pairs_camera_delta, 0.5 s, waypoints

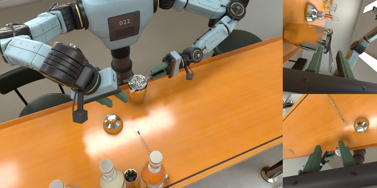R -68 18 618, 41 36 84, -90 28 32, 38. L 50 -84 936, -85 43 -31, 1 -57 -82, 31. Camera 1841, 1 -57 -82

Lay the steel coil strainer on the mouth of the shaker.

L: position x=+8 y=-4 z=+3 rotation rx=+0.0 ry=-0.1 rz=+0.0 grip=+9
